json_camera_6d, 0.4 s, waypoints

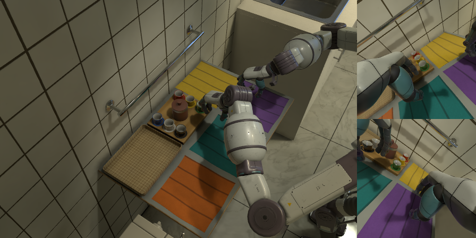R 336 -129 1605, 2 62 78, -83 -43 36, 55, tips 21 20 153, 30 96 155, 6 96 154. L 163 -26 1507, 6 59 81, 74 52 -43, 55, tips 21 -21 153, 30 -96 155, 6 -96 154. Base. Camera 1278, -2 -63 -78
{"right": {"position": [0.336, -0.129, 1.605], "rotation": [-0.563, 0.655, -0.504, -0.826, -0.430, 0.365], "gripper": 0.055, "thumb": [0.021, 0.020, 0.153], "index": [0.030, 0.096, 0.155], "middle": [0.006, 0.096, 0.154]}, "left": {"position": [0.163, -0.026, 1.507], "rotation": [0.674, -0.620, 0.403, 0.737, 0.519, -0.434], "gripper": 0.055, "thumb": [0.021, -0.021, 0.153], "index": [0.030, -0.096, 0.155], "middle": [0.006, -0.096, 0.154]}, "base": [0.000, 0.000, 0.000]}

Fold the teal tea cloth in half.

{"right": {"position": [0.319, -0.084, 1.597], "rotation": [-0.563, 0.654, -0.505, -0.826, -0.428, 0.366], "gripper": 0.056, "thumb": [0.021, 0.020, 0.153], "index": [0.030, 0.096, 0.155], "middle": [0.006, 0.095, 0.154]}, "left": {"position": [0.188, 0.029, 1.517], "rotation": [0.829, -0.448, 0.334, 0.558, 0.638, -0.531], "gripper": 0.055, "thumb": [0.021, -0.021, 0.153], "index": [0.030, -0.095, 0.155], "middle": [0.006, -0.096, 0.154]}, "base": [0.000, 0.000, 0.001]}
